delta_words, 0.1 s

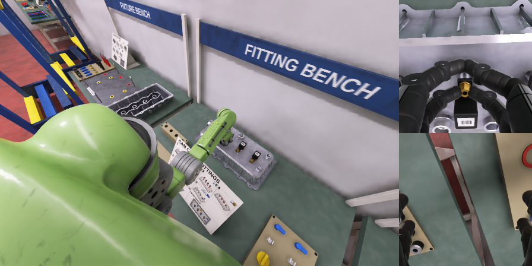R 460 644 -287, 0 100 0, -45 0 89, 126, tips 18 -74 147, 18 74 147, -18 74 147, -18 -74 147. L 153 715 470, 10 99 10, -66 -1 75, 0, tips 19 3 145, 18 -6 146, -18 -12 146, -18 11 146. Base. Head 38 53. Camera 812, 0 80 60, 100 0 0

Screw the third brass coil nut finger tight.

R right 0i500500500m500500500 L left 4 up 1 away 8 tipaway 3 cw 29 tipleft 3t500477485i500533478m500535479r500465477 B500500500 E499500
